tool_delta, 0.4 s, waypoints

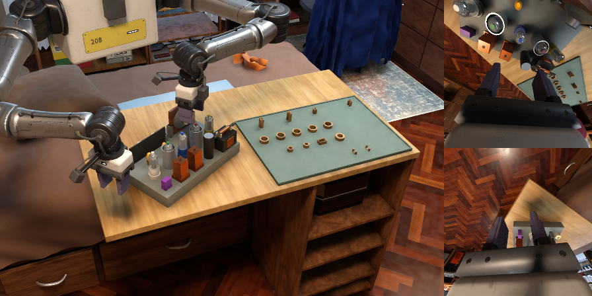R -254 850 919, 0 100 0, -89 0 46, 42. L -76 827 1204, 0 100 0, 41 0 91, 61. Base. Camera 1829, 1 62 78, 100 -1 0

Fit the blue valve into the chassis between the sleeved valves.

R500501500 L490500488500500500533 B500500500
